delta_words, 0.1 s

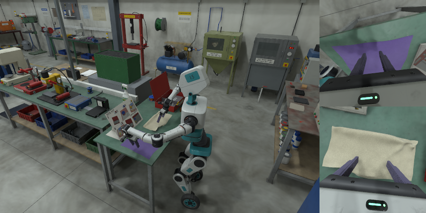R 4 1178 1763, -30 94 16, 47 0 89, 110. L -226 1160 1305, 19 94 29, -84 0 54, 50. Base. Camera 1219, 0 50 87, 100 0 0

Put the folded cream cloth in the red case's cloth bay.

R left 1 down 22 away 2 tipaway 0 L right 0 B500500500
